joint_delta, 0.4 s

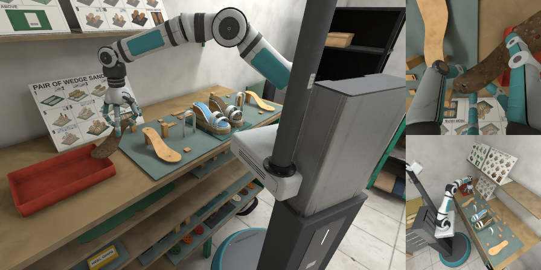R joints -58 43 67 1 70 1, 414 569 152, -1 2 -100, 55 83 1, 48, tips 0 -33 147, 89 -29 145, 20 26 146, -18 23 146, -90 -29 145. Torso joints 706. Base. Camera -402 577 543, 79 -35 -51, -39 -92 2

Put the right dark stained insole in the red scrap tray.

R440596382522493705485t500513495i500500500m499489496r500490497l500500500
